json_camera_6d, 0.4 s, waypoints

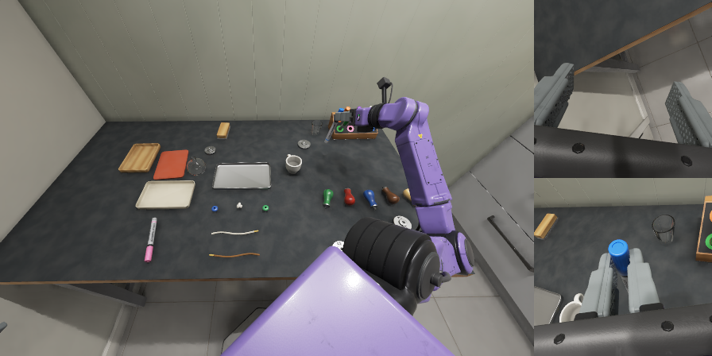R 257 -213 680, -47 -26 85, 88 -21 42, 16. L -522 239 344, -15 13 98, 77 64 3, 94. Base. Head -40 50. Camera 1413, 0 -64 -77
{"right": {"position": [0.257, -0.213, 0.680], "rotation": [-0.071, -0.942, -0.329, 0.881, -0.214, 0.422], "gripper": 0.016}, "left": {"position": [-0.522, 0.239, 0.344], "rotation": [0.624, -0.757, 0.193, 0.768, 0.640, 0.030], "gripper": 0.094}, "base": [0.000, 0.000, 0.000], "head": [-0.699, 0.873]}

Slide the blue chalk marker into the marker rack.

{"right": {"position": [0.438, -0.224, 0.696], "rotation": [-0.171, -0.674, -0.719, 0.910, -0.388, 0.147], "gripper": 0.000}, "left": {"position": [-0.522, 0.239, 0.344], "rotation": [0.624, -0.757, 0.194, 0.768, 0.640, 0.030], "gripper": 0.094}, "base": [0.000, 0.000, 0.000], "head": [-0.698, 0.873]}
